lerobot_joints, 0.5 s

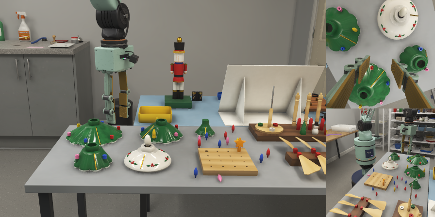R joints -10 30 115 -2 35 95, 689 112 134, 0 -2 -100, -99 -12 1, 64. Torso joints 16. Base. Camera -134 -677 513, 78 55 -30, 58 -81 1
{"j1.pos": -10.2, "j2.pos": 30.2, "j3.pos": 115.1, "j4.pos": -2.1, "j5.pos": 35.1, "j6.pos": 95.2, "grip.pos": 36, "t1.pos": 15.5, "forward.pos": 0.0, "left.pos": 0.0, "turn_left.pos": 0.0}

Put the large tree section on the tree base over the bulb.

{"j1.pos": -18.9, "j2.pos": 33.3, "j3.pos": 108.7, "j4.pos": -0.2, "j5.pos": 38.2, "j6.pos": 109.2, "grip.pos": 36, "t1.pos": 15.5, "forward.pos": 0.1, "left.pos": 0.0, "turn_left.pos": 0.0}
